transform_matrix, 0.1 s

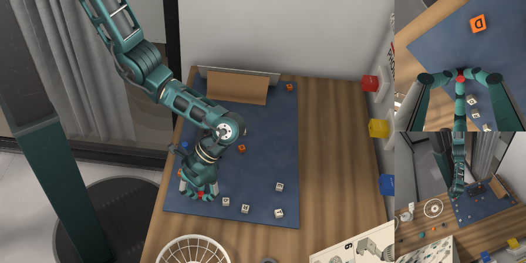R 184 -354 27, 0 0 -100, 98 -18 0, 14, tips 0 -14 153, 13 8 152, -14 8 152. Base. Camera -122 -846 932, 34 57 -75, 85 -53 -1
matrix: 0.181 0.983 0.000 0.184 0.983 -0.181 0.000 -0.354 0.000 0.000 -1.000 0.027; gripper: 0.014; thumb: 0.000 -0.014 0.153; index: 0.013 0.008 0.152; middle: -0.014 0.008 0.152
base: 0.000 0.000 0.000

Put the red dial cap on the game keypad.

matrix: 0.181 0.983 -0.001 0.183 0.983 -0.181 0.000 -0.354 -0.001 0.000 -1.000 0.027; gripper: 0.000; thumb: 0.000 -0.007 0.149; index: 0.006 0.003 0.149; middle: -0.008 0.004 0.148
